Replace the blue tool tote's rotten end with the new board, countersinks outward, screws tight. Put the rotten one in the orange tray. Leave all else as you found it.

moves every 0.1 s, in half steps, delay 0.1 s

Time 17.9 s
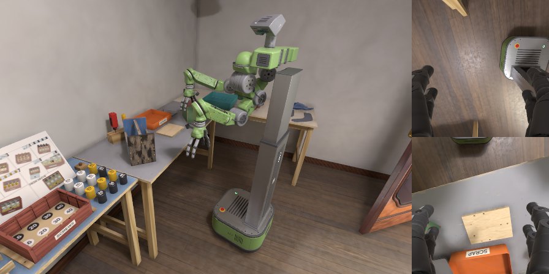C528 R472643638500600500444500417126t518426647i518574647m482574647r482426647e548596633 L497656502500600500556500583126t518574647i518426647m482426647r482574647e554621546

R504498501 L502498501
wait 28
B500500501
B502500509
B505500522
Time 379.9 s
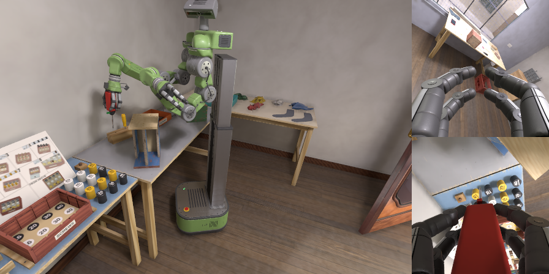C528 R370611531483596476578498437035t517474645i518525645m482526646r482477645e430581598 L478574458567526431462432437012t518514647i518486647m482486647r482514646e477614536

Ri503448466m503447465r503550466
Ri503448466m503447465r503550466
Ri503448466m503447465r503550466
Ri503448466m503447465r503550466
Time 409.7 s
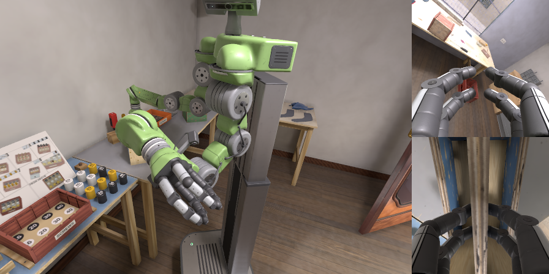C528 R393661565500600499591500542011t519487645i518513646m482513645r482486646e461596530 L505574316567526430462432438012t518514647i518486647m482486647r482514646e502615393

Ri500501500m500501500r500499500
R505492498t500499500i500501499m500501500r500499500
R505492498t500499500i500501499m500501500r500499499
R505486498t500496499i500504499m500504499r500496499
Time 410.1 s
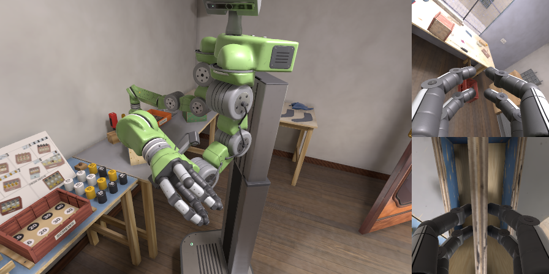C528 R392660565500600499591500542016t519484646i518516648m482516646r482484647e462596530 L505575316567526430462432437012t518514647i518486647m482486647r482514646e502615393

R503474499t500488500i500512499m500511500r500489499
R502456501t500484501i500516500m500516500r500484500
R504442501t500488501
R504434499
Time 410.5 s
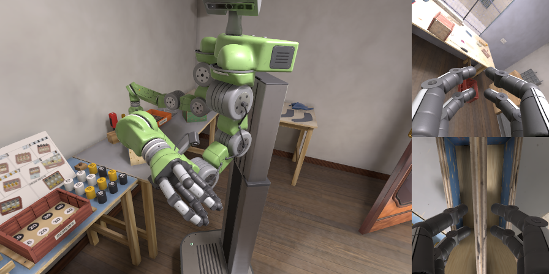C528 R393655565500600500591500542037t519473646i518526646m482525646r482474646e462594530 L505575316567526430462432437012t518514647i518486647m482486647r482514646e502615393

R503436499r500498500
R503446499
R503460499
R503480499
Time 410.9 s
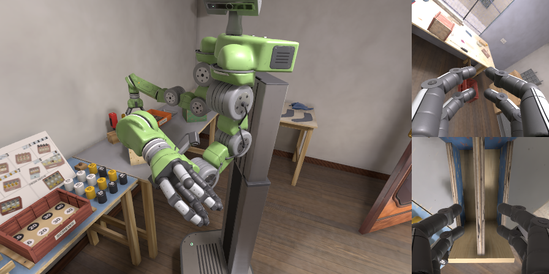C528 R393642565499600500591501542050t519467646i518533647m482533646r482467646e462588530 L505575316567526430462432437012t518514647i518486647m482486647r482514646e502615393

R502492501
R502498501
hold
hold
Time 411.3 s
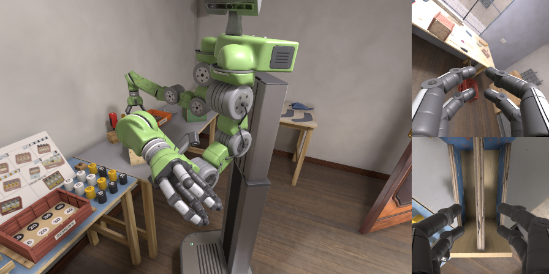C528 R393640565500600500591500542050t519467646i518533647m482533646r482467646e461587530 L505575316567526430462432437012t518514647i518486647m482486647r482514646e502615393

hold
R503498497
hold
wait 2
R503484499t500497500i500504500m500504500r500496500 Lt500504500i500497500m500497500r500504500
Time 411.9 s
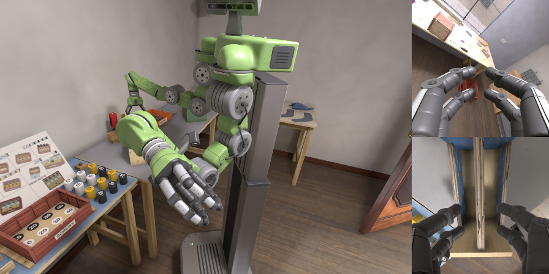C528 R393640564500600500591500542050t519467646i518533647m482533646r482467646e461587530 L505575316567526430462432437012t518514647i518486647m482486647r482514646e502615393

R503468499t500491500i500510500m500510500r500491500 Lt500509500i500491500m500491500r500509500
R502450501t500486500i500514500m500514500r500486500 Lt500514500i500486500m500486500r500514500
R504438499t500484500i500517500m500517500r500483500e492478506 Lt500515500i500484500m500484500r500516500
R503430499e492492504 Le502498501
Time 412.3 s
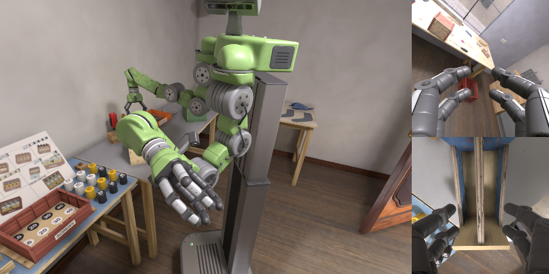C528 R393632564500600500591500542072t519456647i518544647m482544646r482457646e461584530 L505575316567526430462432437033t518525647i518476647m482476647r482524647e502615393

R503432499r500493500
R502444501
R502460501
R502478501
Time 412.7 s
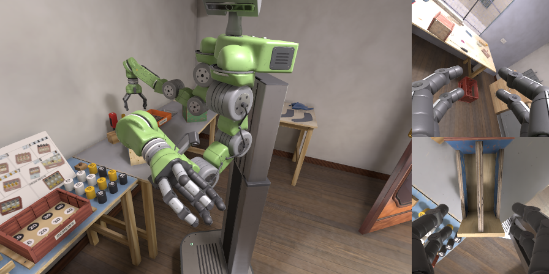C528 R393620564500600500591501542090t519448647i518553647m482553646r482447647e460580531 L505575316567526430462432437050t518533647i518467647m482467647r482533646e503615393

hold
hold
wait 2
L505500498
L504500495
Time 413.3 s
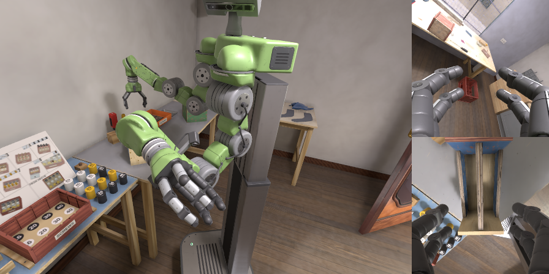C528 R393618564500600500591500542090t519448646i518553647m482553646r482447647e459577531 L505575316567526430462432437050t518533647i518467647m482467647r482533646e503615393

hold
R503498499
L504500499
hold
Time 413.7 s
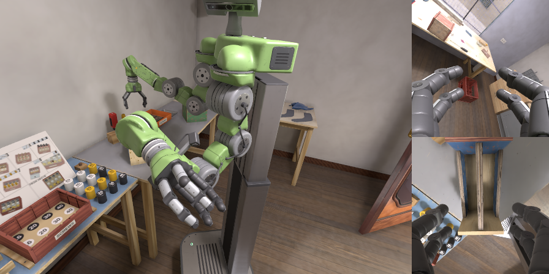C528 R393618564500600500591500542090t519448646i518553647m482553646r482447647e459577531 L505575315567526430462432437050t518533647i518467647m482467647r482533646e502615393

hold
hold
hold
hold
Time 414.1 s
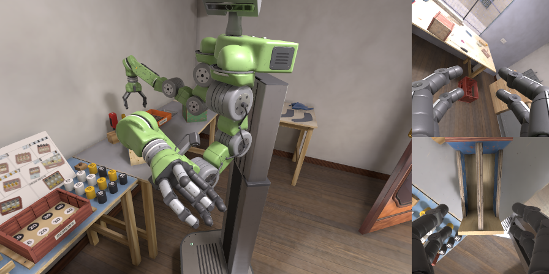C528 R393618564500600500591500542090t519448646i518553647m482553646r482447647e459577531 L505575315567526430462432437050t518533647i518467647m482467647r482533646e503615393

hold
hold
hold
hold
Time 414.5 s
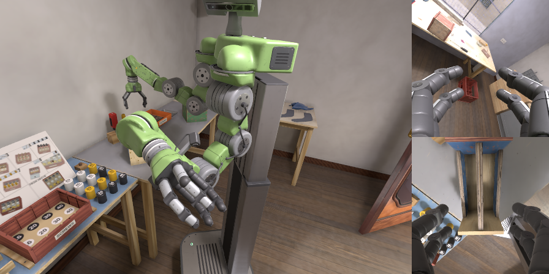C528 R393618564500600500591500542090t519448646i518553647m482553646r482447647e459577531 L505575315567526430462432437050t518533647i518467647m482467647r482533646e503615393

done
